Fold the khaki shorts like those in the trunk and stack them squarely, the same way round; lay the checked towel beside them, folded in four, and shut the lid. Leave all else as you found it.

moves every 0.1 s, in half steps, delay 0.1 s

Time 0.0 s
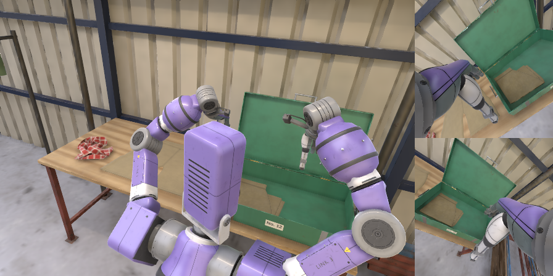C529 R581611423500600500549500587096t515488623i521606624m504606625r487607622e593607346 L516628483500600500451500413096t515512623i521394624m504394625r487393622e445626461

hold
E510508
E535529
E568557
E599582
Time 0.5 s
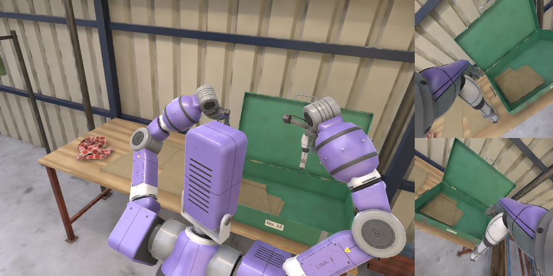C529 R581611423500600500549500587096t515488623i521606624m504606625r487607622e593607346 L516628483500600500451500413096t515512623i521394624m504394625r487393622e445626461

E617597
E618597
E598581
E565553
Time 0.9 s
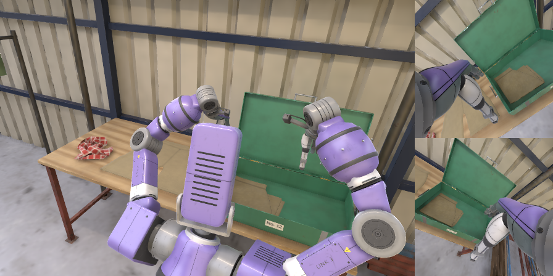C529 R581611423500600500549500587096t515488623i521606624m504606625r487607622e593607346 L516628483500600500451500413096t515512623i521394624m504394625r487393622e445626461

hold
hold
hold
hold
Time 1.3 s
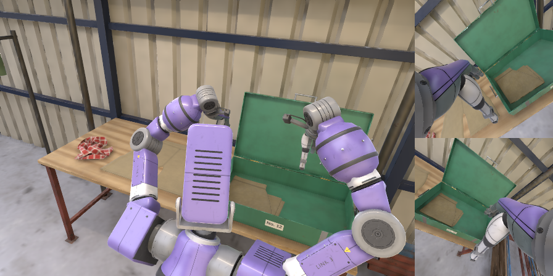C529 R581611423500600500549500587096t515488623i521606624m504606625r487607622e593607346 L516628483500600500451500413096t515512623i521394624m504394625r487393622e445626461

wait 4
B500502499
B500504498
B499506497
B499508496
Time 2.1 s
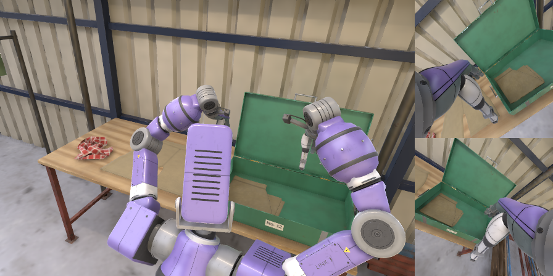C529 R581611423500600500550500587096t515488623i521606624m504606625r487607622e592607346 L516627484500600500450500413096t515512623i521394624m504394625r487393622e445626462

B499509496
B499511495
B499512494
B498514493
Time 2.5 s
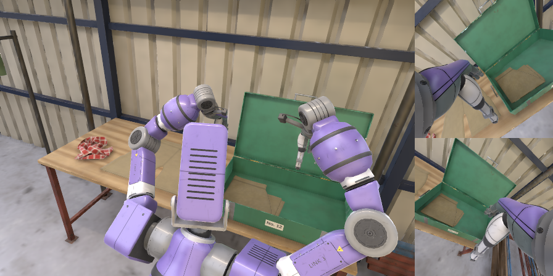C529 R578611424500600500551500586096t515488623i521606624m504606625r487607622e587607346 L514628485500600500449500414096t515512623i521394624m504394625r487393622e442626465

B498516493
B498518492
B498519491
B498520490
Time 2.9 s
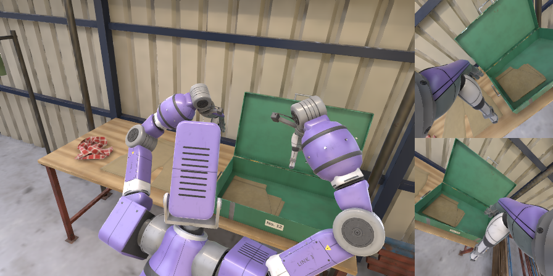C529 R573611424500600500553500585096t515488623i521606624m504606625r487607622e582607347 L511627487500600500447500415096t515512623i521394624m504394625r487393622e439625468

B498521490
B498523489
B497525488
B497527487
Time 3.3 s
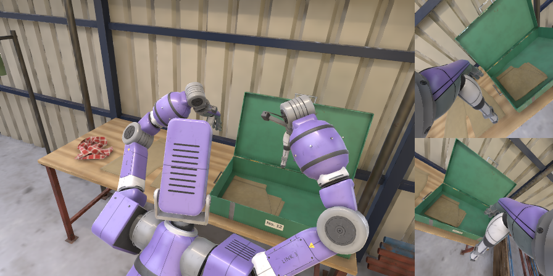C529 R567611425500600500555500583096t515488623i521606624m504606625r487607622e574607347 L507627490500600500445500417096t515512623i521394624m504394625r487393622e434626473

B497528487
B497529486
B497530486
B497531485
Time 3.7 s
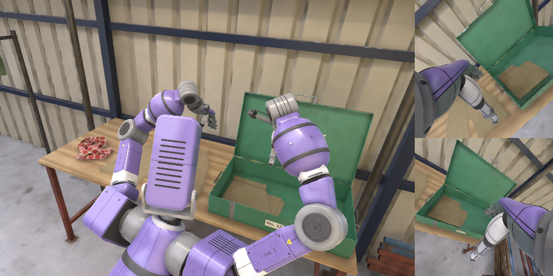C529 R559611427500600500559500581096t515488623i521606624m504606625r487607622e562607349 L501628494500600500441500419096t515512623i521394624m504394625r487393622e428626480

B497532484
B497534484
B497535484
B496535483
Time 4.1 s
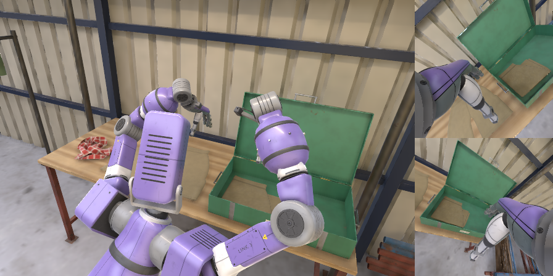C529 R550611429500600500562500578096t515488623i521606624m504606625r487607622e549607351 L495627499500600500438500422096t515512623i521394624m504394625r487393622e421625488

B496536482
B496538482
B497539482
B497539482
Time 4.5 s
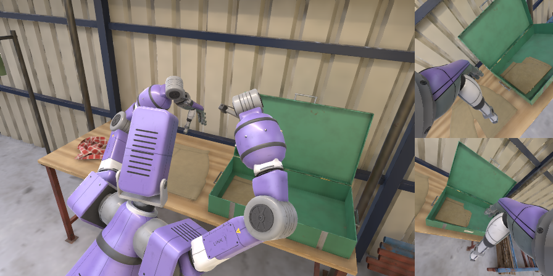C529 R538611432500600500567500574096t515488623i521606624m504606625r487607622e531607355 L488627505500600500433500426096t515512623i521394624m504394625r487393622e412625501

B496539481
B496540481
B496540481
B496540481
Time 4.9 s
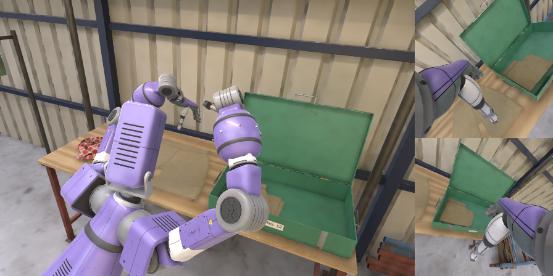C529 R528611436500600500570500571096t515488623i521606624m504606625r487607622e519607359 L482627511500600500430500429096t515512623i521394624m504394625r487393622e407626509

B496541480
B496541480
B496541480
B496541480
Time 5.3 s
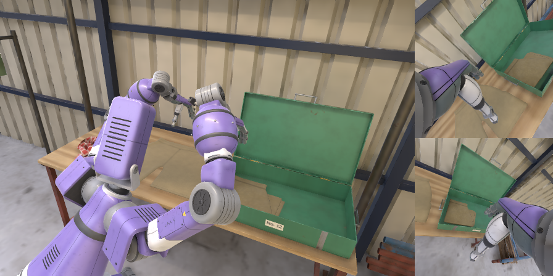C529 R516611441500600500575500566096t515488623i521606624m504606625r487607622e500607365 L474627519500600500425500434096t515512623i521394624m504394625r487393622e399625524

B496541481
B496542480
B496541480
B496541481
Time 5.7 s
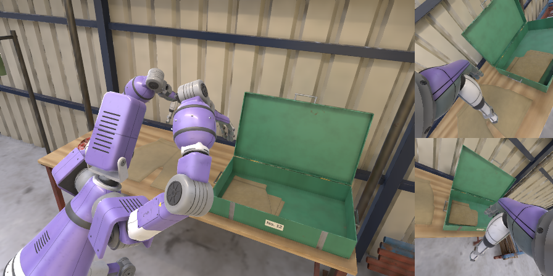C529 R506611446500600500578500562096t515488623i521606624m504606625r487607622e488607370 L469628526500600500422500438096t515512623i521394624m504394625r487393622e394625533

B496540481
B497540481
B497540481
B496539481
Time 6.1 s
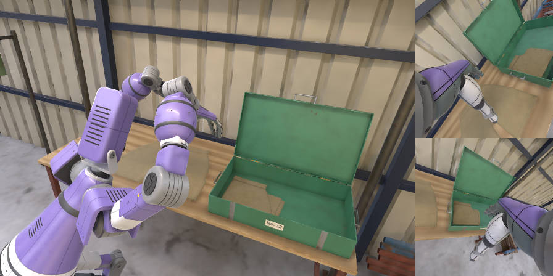C529 R496611452500600500582500557096t515488623i521606624m504606625r487607622e473607377 L463627534500600500418500443096t515512623i521394624m504394625r487393622e389625545

B496538481
B496537482
B496537483
B497536483
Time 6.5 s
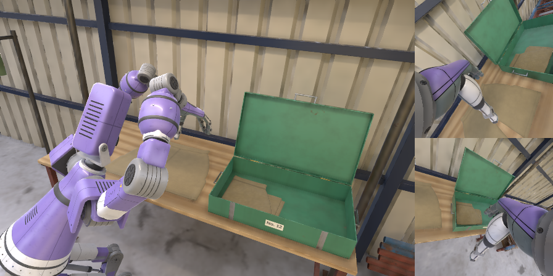C529 R486611458500600500585500553096t515488623i521606624m504606625r487607622e460607385 L458627542500600500415500447096t515512623i521394624m504394625r487393622e385625557

B497535483
B497534484
B496534484
B497532485
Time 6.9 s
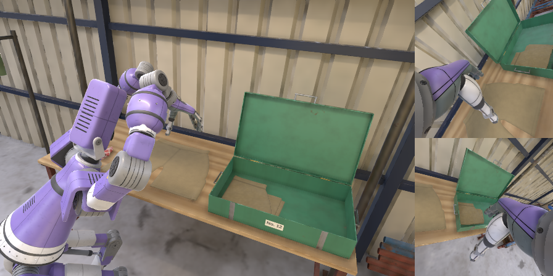C529 R477611465500600500588500548096t515488623i521606624m504606625r487607622e445607395 L454628551500600500412500452096t515512623i521394624m504394625r487393622e381626571

B497531485
B497530486
B497528487
B497527487
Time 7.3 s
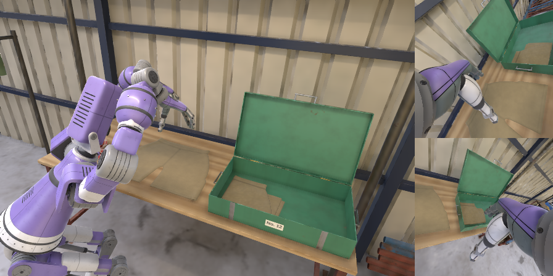C529 R471611471500600500590500544096t515488623i521606624m504606625r487607622e437607400 L451628557500600500410500456096t515512623i521394624m504394625r487393622e379626579

B497526487
B498524488
B498523489
B498522490
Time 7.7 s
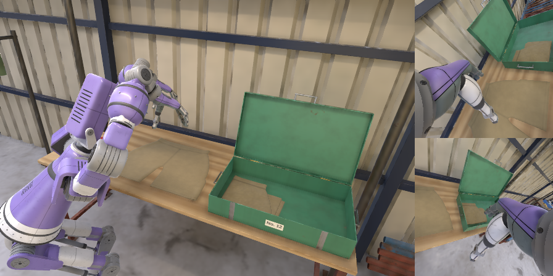C529 R465611476500600500591500541096t515488623i521606624m504606625r487607622e429607407 L448627563500600500409500459096t515512623i521394624m504394625r487393622e378626587

B498520491
B498519491
B498518491
B498515492
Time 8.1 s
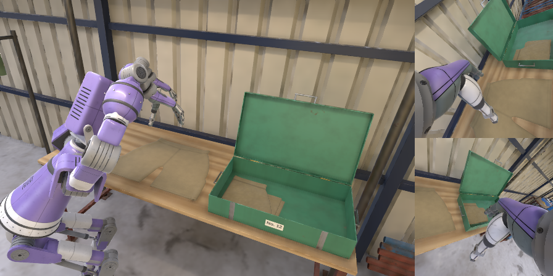C529 R460611480500600500592500538096t515488623i521606624m504606625r487607622e422607412 L446627567500600500408500462096t515512623i521394624m504394625r487393622e377626594

B498513494
B499512495
B499510495
B499509495
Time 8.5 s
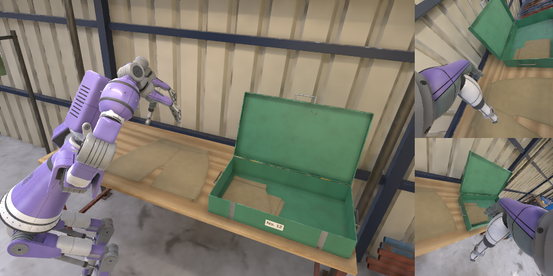C529 R457611483500600500593500536096t515488623i521606624m504606625r487607622e417607416 L445627571500600500407500464096t515512623i521394624m504394625r487393622e376626600

B499507497
B499505498
B500503498
hold
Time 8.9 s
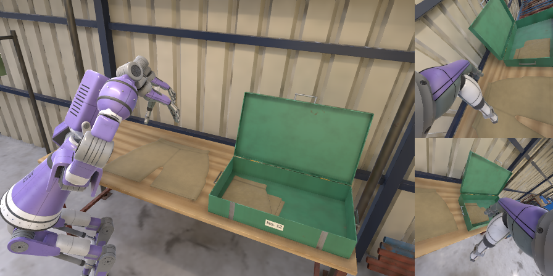C529 R456611484500600500594500535096t515488623i521606624m504606625r487607622e415607418 L444628572500600500406500465096t515512623i521394624m504394625r487393622e376626601

hold
hold
hold
hold
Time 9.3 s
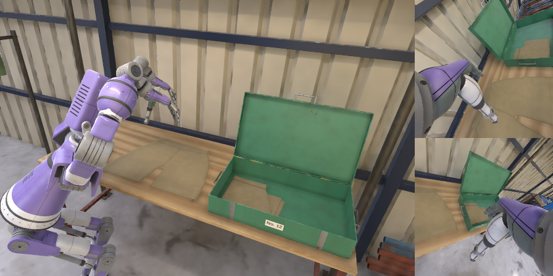C529 R456611484500600500594500535096t515488623i521606624m504606625r487607622e415607418 L445627572500600500406500465096t515512623i521394624m504394625r487393622e376626601

hold
L497518514500504500500t500497501i500503501m500504500r500504500
L492538532500508500500t500491501i500509501m500509500r500510500
L489556552500510500500t500488501i500511501m500512500r500512500
L487568562500512500500t500488500i500512500m500512500r500512500
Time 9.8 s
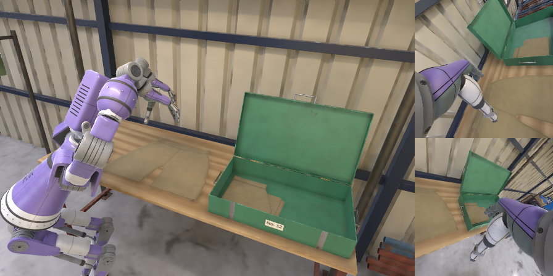C529 R456611484500600500594500535096t515488623i521606624m504606625r487607622e415607418 L444633577500600500405500469090t515506624i521402626m504400625r488400622e372632607

L487574565500514500500t500489500i500511500m500512500r500512500
L487576568500516500500t500488500i500511500m500512500r500512500
L485576569500516500500t500487500i500511500m500512500r500512500e442554535
L484574567499514501500t500499500i500499500m500501500r500505500e441546528
